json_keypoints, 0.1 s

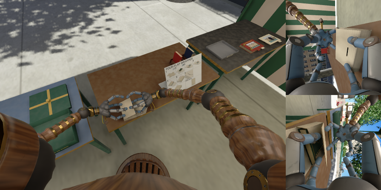R 560 144 96, -37 91 -19, 60 39 70, 116, tips 0 -69 179, 67 0 178, 0 67 179, -72 -6 179. L 531 209 104, 40 -88 -26, -72 -12 -68, 129, tips 0 74 179, 76 0 179, 0 -75 179, -75 0 178. Base. Camera 105 9 948, 55 5 -84, 9 -100 0
{"right": {"points": [604.9, 34.5, 118.9, 519.2, 117.0, 48.9, 601.2, 170.2, 143.8], "thumb": [0.0, -68.5, 179.0], "index": [67.2, 0.0, 178.4], "middle": [0.0, 67.2, 178.6], "ring": [-71.5, -5.7, 179.3]}, "left": {"points": [483.4, 314.8, 135.8, 477.1, 200.1, 53.5, 584.8, 218.3, 155.4], "thumb": [0.0, 73.9, 179.0], "index": [76.2, -0.4, 178.7], "middle": [0.0, -75.2, 179.2], "ring": [-75.1, -0.1, 178.5]}, "base": [0.0, 0.0, 0.000]}

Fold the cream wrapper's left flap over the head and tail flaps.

{"right": {"points": [620.3, 3.0, 120.5, 533.6, 85.0, 51.1, 617.5, 138.9, 144.3], "thumb": [0.0, -68.2, 179.0], "index": [68.1, 0.0, 178.2], "middle": [0.0, 67.5, 178.4], "ring": [-81.4, -14.2, 178.2]}, "left": {"points": [484.2, 313.3, 132.8, 478.0, 198.5, 49.7, 586.6, 217.3, 153.4], "thumb": [0.0, 75.1, 178.8], "index": [75.9, -0.4, 178.6], "middle": [0.0, -75.5, 179.2], "ring": [-75.3, 0.1, 178.6]}}
